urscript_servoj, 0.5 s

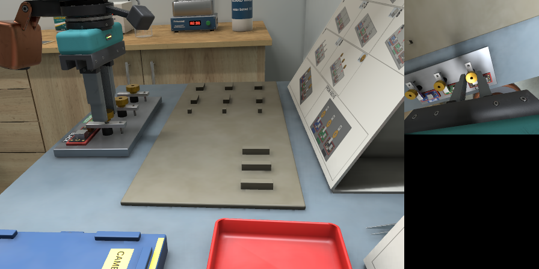R joints 6 4 102 0 73 -167, 692 -68 53, 0 0 -100, -33 -94 0, 24. Camera 769 -625 230, 11 92 -38, 99 -14 -5
servoj([0.1068, 0.0774, 1.7761, -0.0020, 1.2804, -2.9116])
rq_move(200)

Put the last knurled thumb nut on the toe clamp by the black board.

servoj([0.1053, 0.0782, 1.7780, -0.0049, 1.2795, -2.3095])
rq_move(214)
